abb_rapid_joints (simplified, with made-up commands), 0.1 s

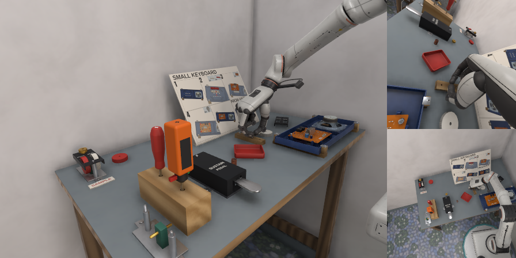R joints 7 25 99 26 68 -125, 618 73 24, 0 0 -100, 27 96 0, 0, tips 24 54 155, 26 76 157, 9 62 90, -14 59 80, -31 59 73. Torso joints 441. Camera 55 762 364, 77 -55 -33, -59 -80 -4
MoveAbsJ [6.6,25.0,99.4,26.0,68.2,-124.9], v10, fine, tool0;
g_MoveTo 0.0;
Set_thumb [24.0,53.6,154.6];
Set_index [26.4,76.2,156.5];
Set_middle [9.5,62.5,90.4];
Set_ring [-14.3,58.6,80.3];
Set_little [-30.9,58.8,72.9];
Set_torso [440.9];

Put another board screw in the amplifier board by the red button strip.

MoveAbsJ [6.7,24.2,99.2,25.3,68.9,-124.0], v60, fine, tool0;
Set_thumb [24.9,61.0,151.1];
Set_index [27.3,69.8,153.2];
Set_middle [9.5,64.2,88.7];
Set_ring [-14.6,60.6,79.3];
Set_little [-30.4,59.1,72.3];
